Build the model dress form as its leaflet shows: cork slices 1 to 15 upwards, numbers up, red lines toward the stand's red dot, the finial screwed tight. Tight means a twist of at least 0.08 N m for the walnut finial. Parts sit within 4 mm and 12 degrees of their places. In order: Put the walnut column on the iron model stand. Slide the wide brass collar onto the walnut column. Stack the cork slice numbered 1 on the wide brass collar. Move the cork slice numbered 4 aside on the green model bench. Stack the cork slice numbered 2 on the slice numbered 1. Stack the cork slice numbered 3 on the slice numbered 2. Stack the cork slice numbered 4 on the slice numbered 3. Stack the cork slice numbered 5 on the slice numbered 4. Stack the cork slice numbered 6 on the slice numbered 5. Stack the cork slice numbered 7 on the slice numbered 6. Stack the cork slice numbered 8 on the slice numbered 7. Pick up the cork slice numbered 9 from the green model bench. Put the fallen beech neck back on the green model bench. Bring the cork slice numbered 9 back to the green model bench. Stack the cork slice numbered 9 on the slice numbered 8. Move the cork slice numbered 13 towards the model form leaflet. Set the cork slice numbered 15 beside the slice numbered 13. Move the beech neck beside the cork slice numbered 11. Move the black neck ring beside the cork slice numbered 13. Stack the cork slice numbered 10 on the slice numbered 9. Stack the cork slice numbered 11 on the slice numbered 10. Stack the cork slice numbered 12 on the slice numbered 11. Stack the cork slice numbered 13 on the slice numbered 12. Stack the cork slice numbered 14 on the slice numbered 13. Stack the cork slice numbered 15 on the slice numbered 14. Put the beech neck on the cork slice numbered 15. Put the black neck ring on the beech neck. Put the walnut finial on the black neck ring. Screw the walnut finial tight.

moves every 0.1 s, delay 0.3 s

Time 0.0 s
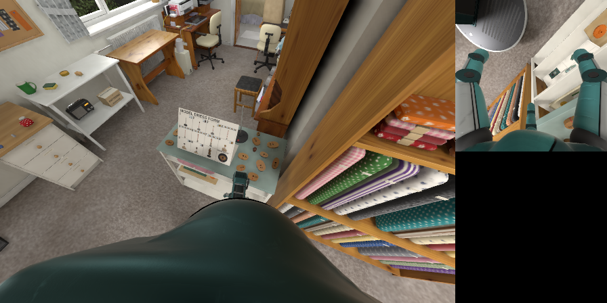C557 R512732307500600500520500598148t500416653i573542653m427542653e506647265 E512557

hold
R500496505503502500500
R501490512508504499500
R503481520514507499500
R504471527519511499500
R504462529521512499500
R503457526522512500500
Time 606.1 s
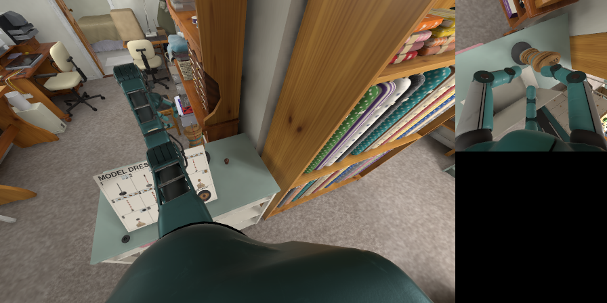C552 R434613381540590520584473453039t500472652i524514651m476514651e454592313 E476552

R447516477503489499500
R449516475504488500500
R450515473505488501500
R451516471505488502500
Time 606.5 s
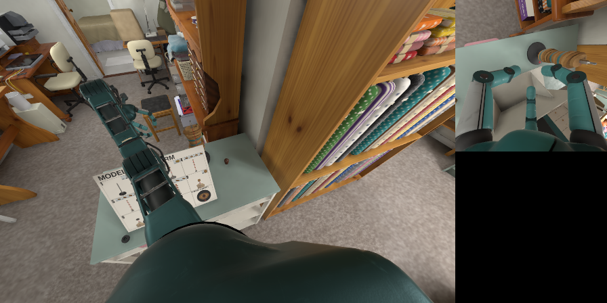C552 R410620374539588528589471465042t500470652i525515652m474515652e442592306 E476552

R452517470505488502500
R453518469506487502500
R455519467506487503500
R458521465506486504500
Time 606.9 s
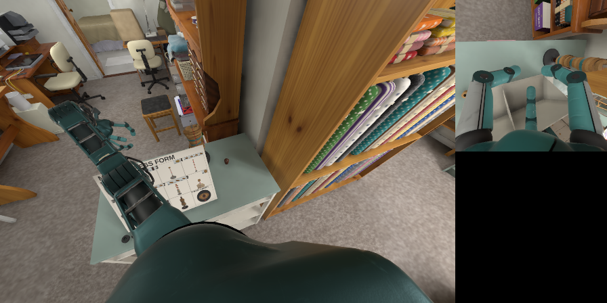C552 R388626363533585540594473479042t500470652i525515652m474515652e434594296 E476552

R461523464506485504500
R467529462506485503500
R472534461505485502500
R481540463504485500500
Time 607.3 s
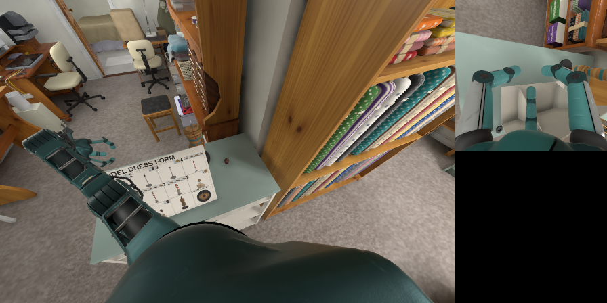C552 R369635349521582553597478496042t500470652i525515652m474515652e428600284 E476552

R490544466503485498500
R499550470502486495500
R506550474502488494500
R509543482501491494500
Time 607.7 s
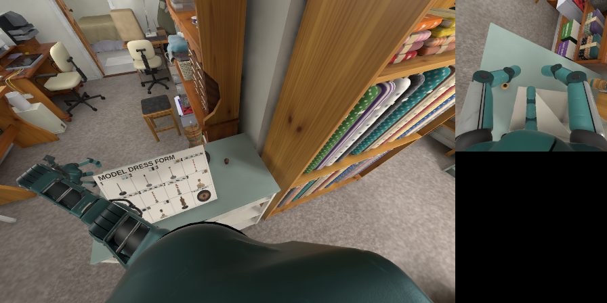C552 R356649333507578562597479516042t500470652i525515652m474515652e429610273 E476552

R509533489500494495500
R506522495499496496500
R504514498
R502506500
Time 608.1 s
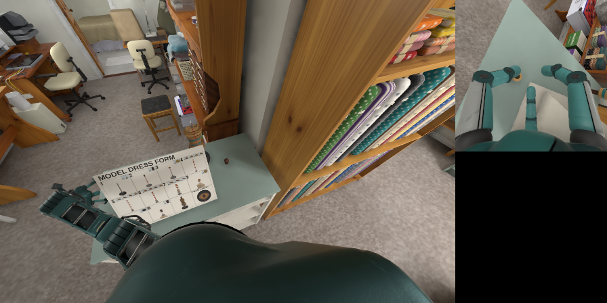C552 R357669322502576565590471532042t500470652i525515652m474515652e434620267 E476552

hold
R500500500
hold
hold
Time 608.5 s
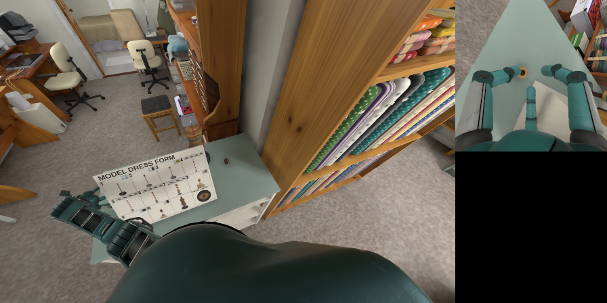C552 R359676320502576564588468535042t500470652i525515652m474515652e435622266 E476552

R500507503
R500514506
R500518507
R500517507
R500514506
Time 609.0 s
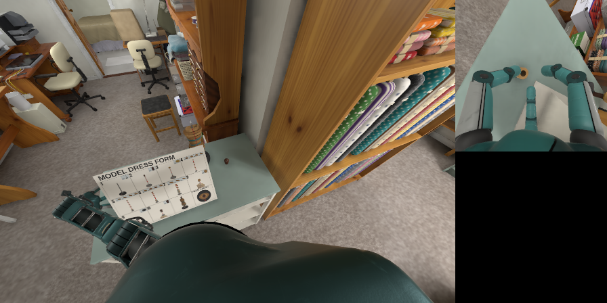C552 R359678321502577564588468535042t500470652i525515652m474515652e435621267 E476552

R500510505
R500506503
R500504502
hold
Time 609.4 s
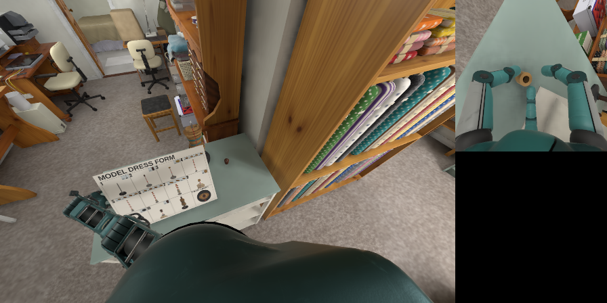C552 R359685324502577564588468535042t500470652i525515652m474515652e433618269 E476552

hold
hold
Rt500505500i496498500m504497500
Rt500511500i491495500m509495500
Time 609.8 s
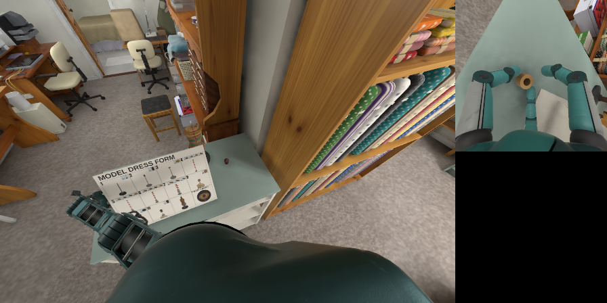C552 R359686325502577564588468535042t500470652i525515652m474515652e432616270 E476552

Rt500502499i497498499m503498499
Rt500505498i493496497m507496497
Rt500505498i494496497m507496497
hold
R500498500t500504499
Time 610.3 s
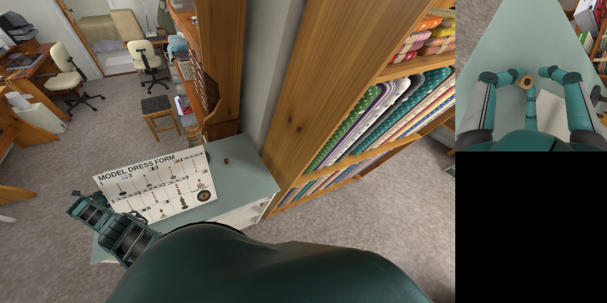C552 R359686325502577564588468535030t500477652i520511652m479512652e432616270 E476552

R501494500
R501489500
R500485500
R500482500
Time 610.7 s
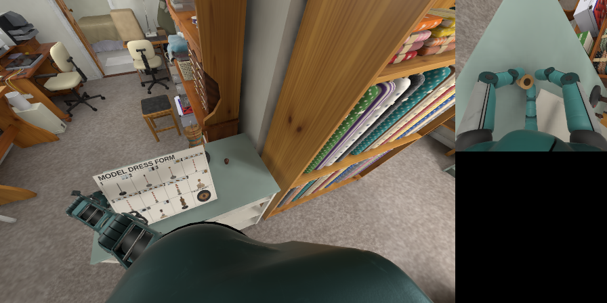C552 R359686325502577564588468535023t500478652i514508649m481511651e432616270 E476552

R500482500
R500485500
R500490500
R500494500
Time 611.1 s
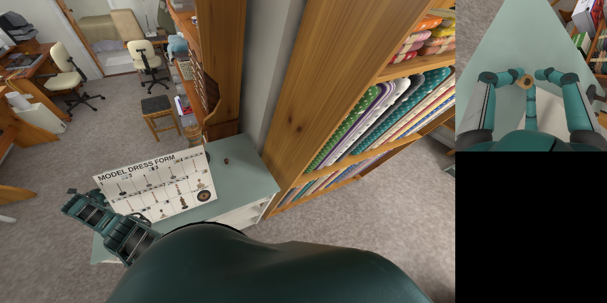C552 R359680325502577564588468535023t500478652i514508649m481511651e434619269 E476552

hold
hold
R500499500
hold
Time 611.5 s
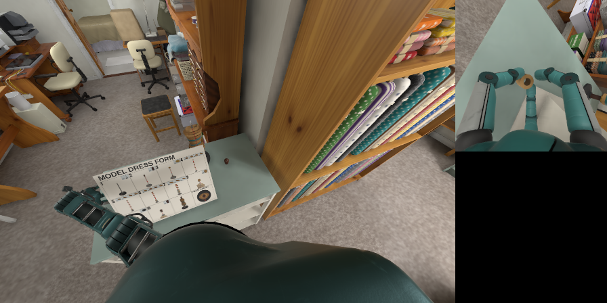C552 R359675325502577564588468535023t500478652i514508649m481511651e434620269 E476552

hold
hold
R494491506499501500500
R488479512498502500500
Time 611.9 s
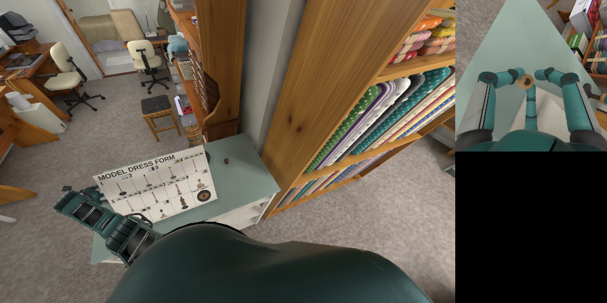C552 R359675325502577564588468535023t500478652i514508649m481511651e434620269 E476552

R486465519496505500500
R490456524494508499500
R504453530493513500500
R521457533493516500500
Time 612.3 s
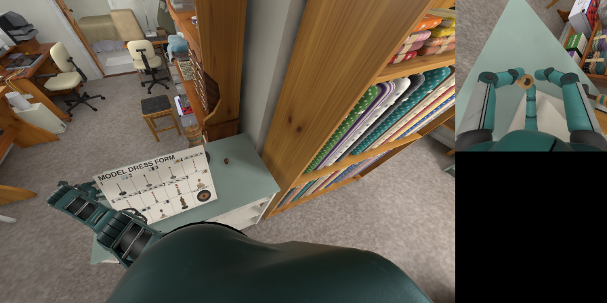C552 R356669328504578563589469534023t500478652i514508649m481511651e431615271 E476552

R534466533495517500500
R540471532496517500500
R545477529497516500500
R547477527499516499500
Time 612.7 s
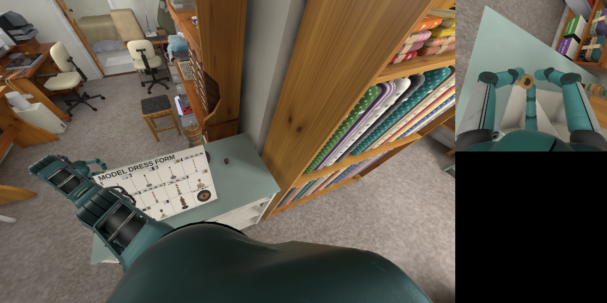C552 R360650341515583553594471519023t500478652i514508649m481511651e426599280 E476552

R550479525500515499500
R551478523501515499500
R551479521501514499500
R551479519502514499500
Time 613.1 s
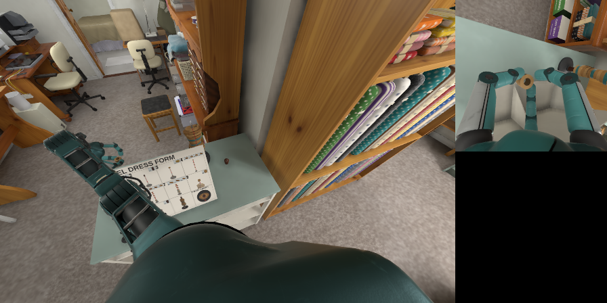C552 R380640352527585545596472497023t500478652i514508649m481511651e432603288 E476552

R552479518502514499500
R552478516502513499500
R552478515502512498500
R553478514503512498500
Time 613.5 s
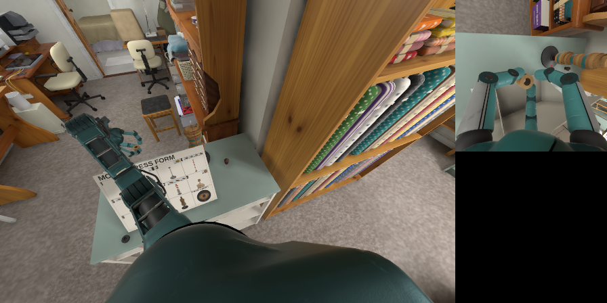C552 R402631361535584541593472477023t500478652i514508649m481511651e440608293 E476552

R552476514503512498500
R552476514503512498500
R551475514503511498500
R549475514503510498500
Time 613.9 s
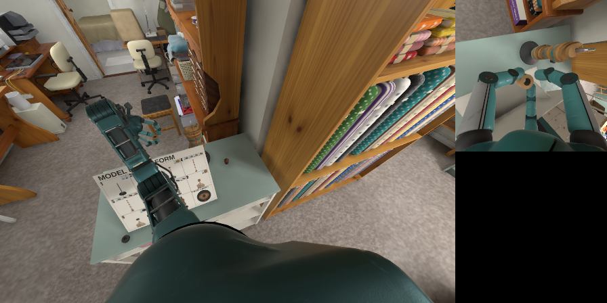C552 R425621367543583537587472460023t500478652i514508649m481511651e448610299 E476552

R541478513503508498500
R531484511502506498500
R519490508501504498500
R510495506501502499500
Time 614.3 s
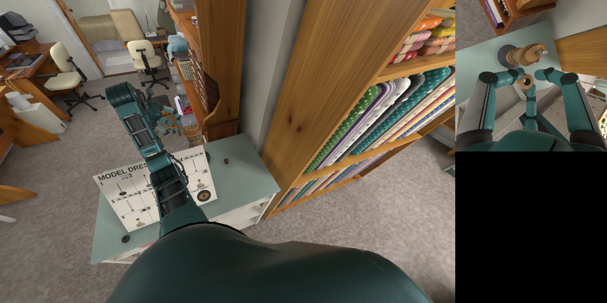C552 R446611373550580533579473445023t500478652i514508649m481511651e455608306 E476552

R504498504
hold
hold
hold
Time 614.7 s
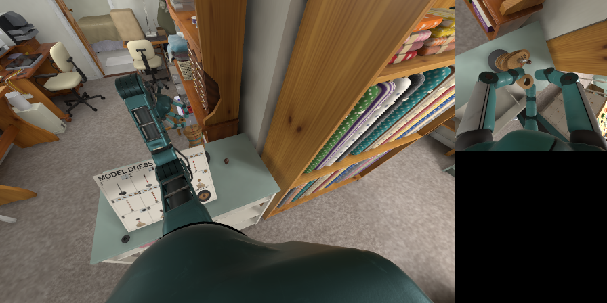C552 R454607376553579532576473441023t500478652i514508649m481511651e458606309 E476552

hold
R504501506
R508501513
R511502516
R511503516
R508503512
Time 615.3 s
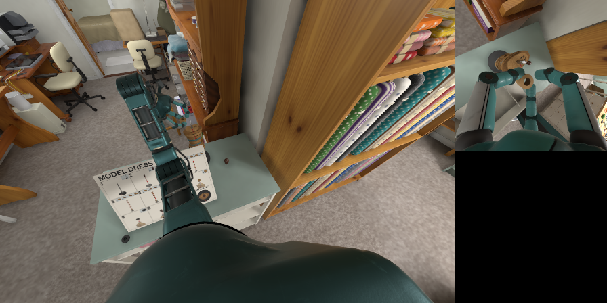C552 R455607378553578532576473441023t500478652i514508649m481511651e459605310 E476552

R505502508
R502501504
R501501502
R501503500
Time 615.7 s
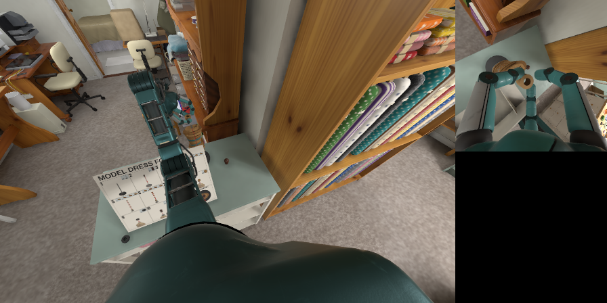C552 R459608384553579532576472441023t500478652i514508649m481511651e462604312 E476552

R500505500
R500507500
R500509500
R500511500t500505498m504498499
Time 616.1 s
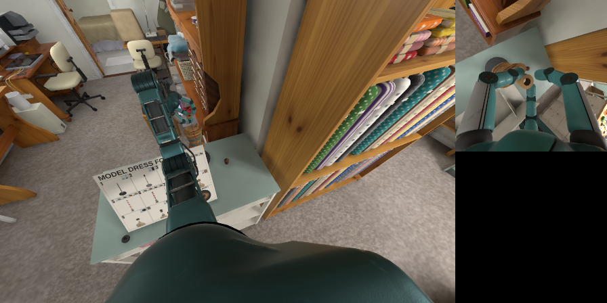C552 R460609385553579532576473441023t500478652i514508649m481511651e463604313 E476552

R500512500
R500514500
R500515500m506497498
R500513499
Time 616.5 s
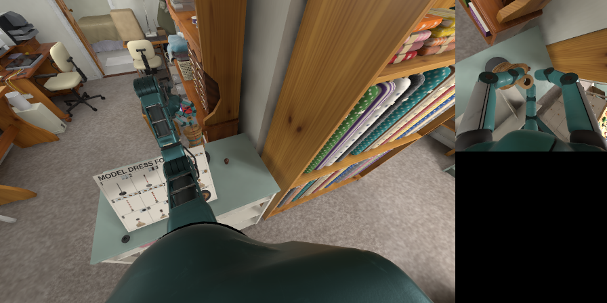C552 R460612385553579532576473441023t500478652i514508649m481511652e463606312 E476552

R500510500
R500507500
R500506500
R500503500
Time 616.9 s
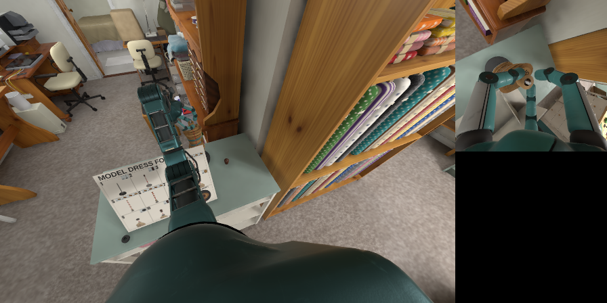C552 R460619385553579532576472441023t500479651i514508649m481511652e464610310 E476552

hold
hold
Rt500502499m503498499
Rt500499500m501500500
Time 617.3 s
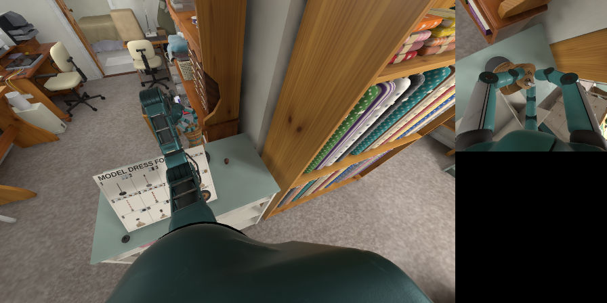C552 R459621385553579532576473441023t500479651i514508649m481511652e465611309 E476552

Ri501501500m499500500
Rt500499500i502501500m498501500
Rt500498500i503502500m498501500
Rt500497500i503502500m497502500
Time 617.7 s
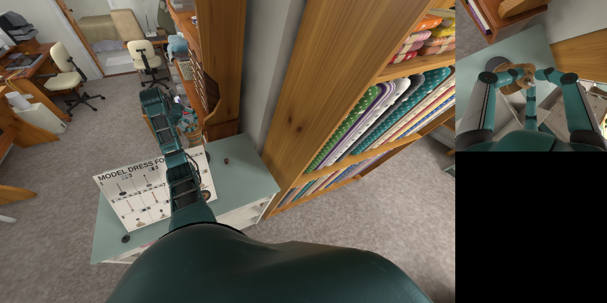C552 R459621385553579532576473441024t500477652i514508649m481511652e465611309 E476552

Rt500498500m498501500
Ri505503502m498501500
Rt500499500i505503502
Ri505503502
hold
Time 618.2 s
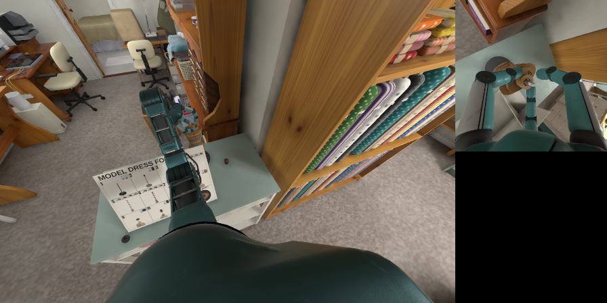C552 R460621385553579532576473441031t500474652i517510649m477513652e465611309 E476552

Rt500499500i502501501
Rt500499501i502501501
R500499500t500497501i503502501m498501500
R500496500
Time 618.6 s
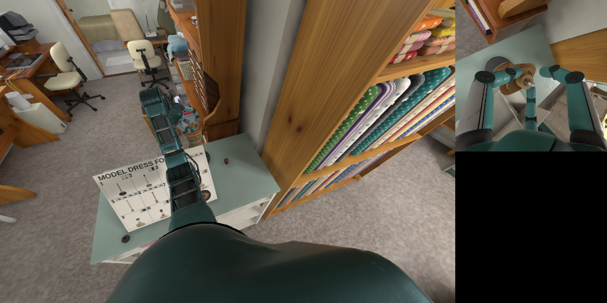C552 R460621385553579532576473441037t500473652i523513652m477514652e465611309 E476552

R500492500m498501500
R500490500
R500483500
R500472500
R500472500
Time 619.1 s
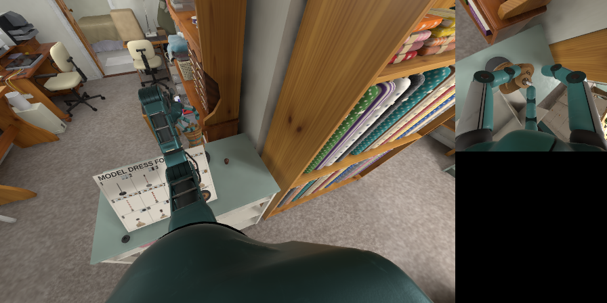C552 R459618385553579532576473441042t500470653i525515653m475515652e464610310 E476552

R500485500
hold
hold
hold
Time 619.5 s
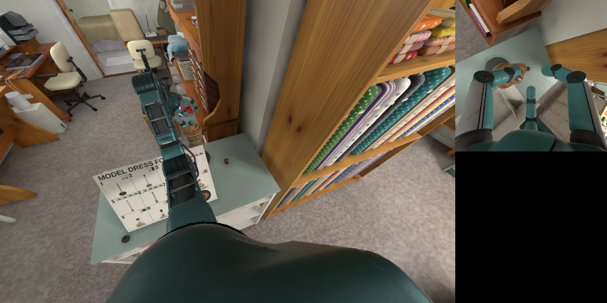C552 R459609385553579532576473441043t500470653i526515653m474515652e463604313 E476552

Rt500492502i507504502m493504502
R500500499t500475505i522513505m478513505
Rt500457502i537521502m463521502
Rt500459498i538522498m462522498
Rt500473495i526515495m474515495
Rt500485496
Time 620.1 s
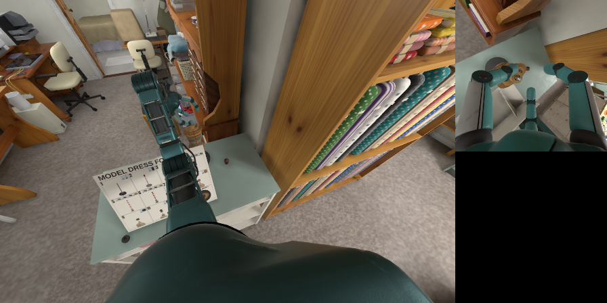C552 R459609385553579532576473441062t500460656i534520655m466520655e463604313 E476552

Rt500493498i505503498
hold
Rt500501500
R498500500500500501500t500508500i498499500m503499500
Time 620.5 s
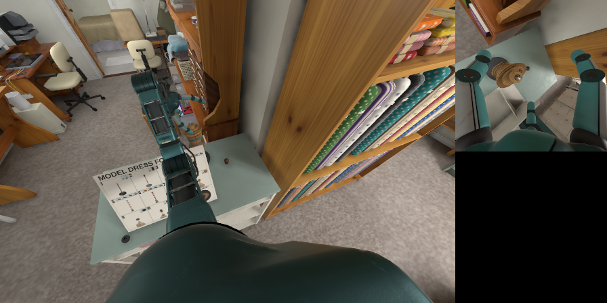C552 R459609385553579532576473441148t500416653i572541653m428541653e463604313 E476552

R488501500500499504500t500513500i493496500m507496500
R475503499500499509500t500512500i490494500m510494500
R459504497498498514500t500509500i491495500m510494500
R448505494497497517500t500506500i491495500m510494500
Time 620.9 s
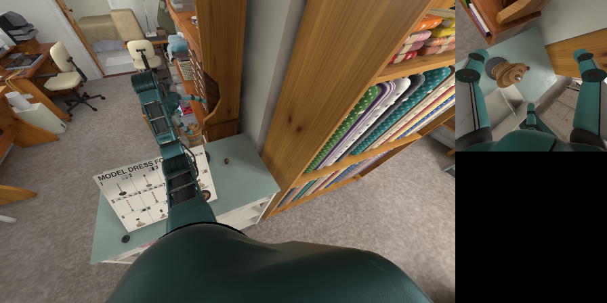C552 R459609385553579532576473441148t500417653i573542653m428541652e463604313 E476552

R444504491496497518500t500504500i491495500m510494500
R443503488495496519500t500504500i491495500m510494500
R444502484494496518500t500506500i491495500m510494500
R445501481493495517500t500507500i491495500m510494500
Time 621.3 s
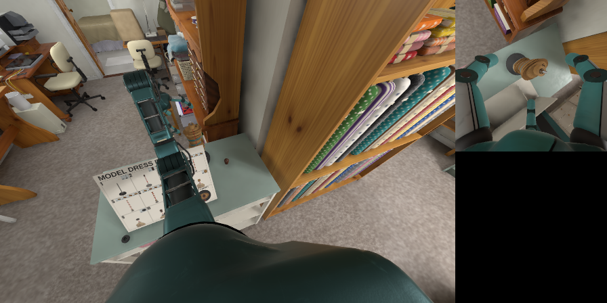C552 R443611384537588531581486444121t500432653i561535653m441534653e459601312 E476552

R446500478492495516500t500508500i491495500m510494500
R448500476492494515500t500508500i490494500m510494497
R449501473492493514500t500508499i490494497m510494491
R450501470492492513500t500508500i490494492m510494487
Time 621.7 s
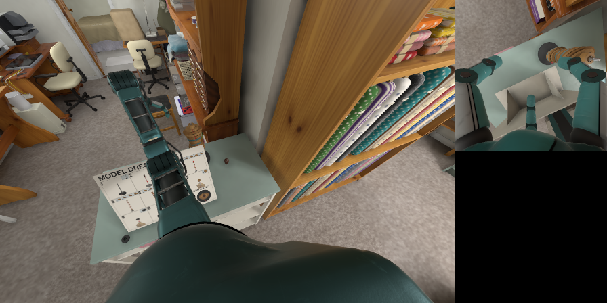C552 R418612377511596524586503449098t500438653i549529653m454527653e454599311 E476552

R452501466492491511500t500509500i490494487m510494487
R454502464493490510500t500512494i490494487m504498493
R456505461495488508500t500512490i496498494m503498497
R459508459496486507500t500511486i497498496
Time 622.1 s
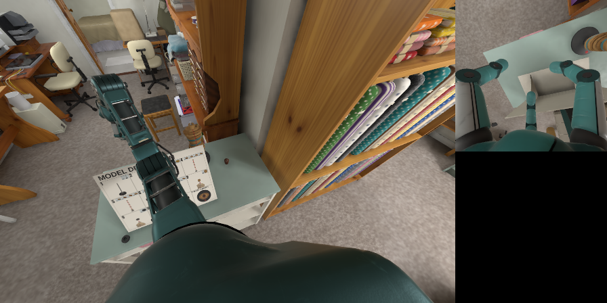C552 R395612365489599512589515457070t500449652i536521649m468519644e448597308 E476552

R463512456497484505500t500509493m502499499
R467516455499482503500t500503502i495497497m505497498
R470521453502480502500t500498502i499500500m501500500
R475526452505478501500t500501496
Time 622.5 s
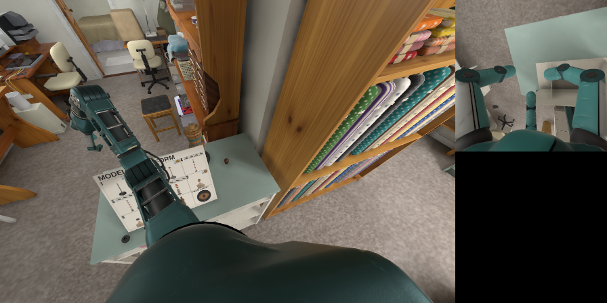C552 R375614348477597501593523471049t500464642i528516638m473515637e442599302 E476552

R481531452507476500500t500502495
R487534454509475498500t500501499i498499499m502499499
R493538455510474497500t500500499i501500500m499501500
R499540457511473497500t500501498
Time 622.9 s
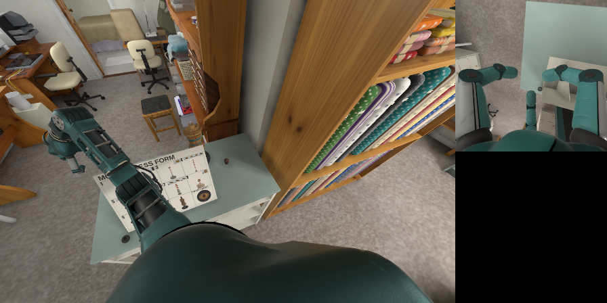C552 R362623328475597496597525500044t500467640i525515636m475514636e438605293 E476552

R505542459511472497500
R510542461511471496500
R516543463509471496500
R522543466507472495500
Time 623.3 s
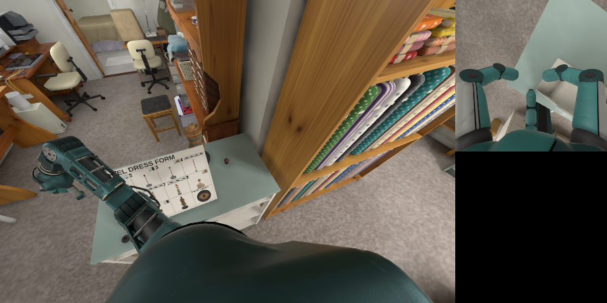C552 R359639309479598502590519540043t500469637i526515636m475515636e437615282 E476552

R527541468505474494500
R531540470503475493500
R535538473500478491500
R538536476497481490500
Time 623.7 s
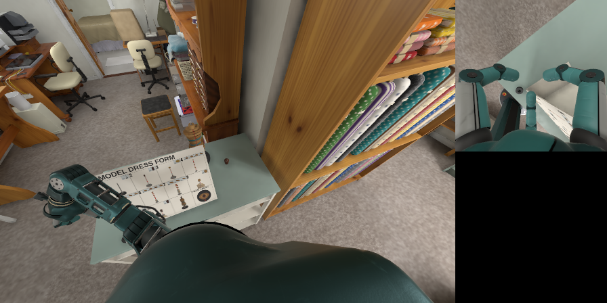C552 R366658293482598508565506575044t500469636i526515636m474515636e442625273 E476552

R533529482496487491500
R526522488496492492500
R517514493497496494500
R509509497498498496500
